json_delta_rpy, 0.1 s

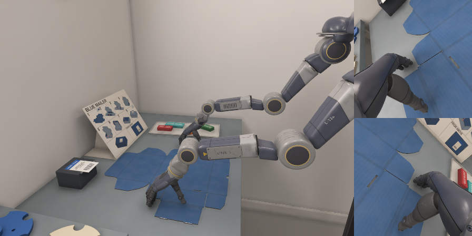R 655 -209 823, -14 0 -99, 99 -1 -14, 96, tips 15 -12 123, 21 106 124, 4 106 125, -13 107 122, -28 104 102. L 650 231 822, -13 0 -99, -99 -2 14, 96, tips 15 12 123, 21 -106 124, 4 -108 125, -13 -107 122, -28 -104 102. Base. Camera 421 864 1388, 26 -90 -35, -96 -27 -3

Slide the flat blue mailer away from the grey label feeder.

{"right": {"position": {"x": -6.1, "y": 4.9, "z": -0.5}}, "left": {"position": {"x": -5.9, "y": -5.4, "z": -0.9}}}
